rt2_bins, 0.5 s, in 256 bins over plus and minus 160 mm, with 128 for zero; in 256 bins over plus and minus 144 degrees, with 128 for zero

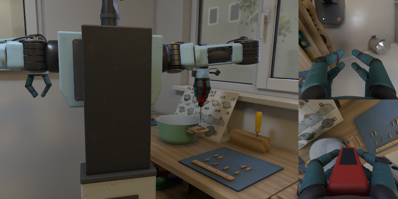R 313 -482 272, 0 1 -100, -99 15 0, 35, tips 19 -26 130, 19 26 130, -19 25 131, -19 -26 131. L 355 280 291, 0 0 -100, -1 100 0, 16, tips 19 16 131, 19 -16 131, -19 -16 131, -19 16 131. Base. Camera -795 90 446, 95 -26 -16, -26 -97 1

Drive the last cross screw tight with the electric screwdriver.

0 127 128 120 128 128 128 209 128 128 128 128 128 128 128 128 128 128 128 128 128 128 128 128 128 128 219 128 128 128 128 128 128 128 128 128 128 128 128 128 128 128
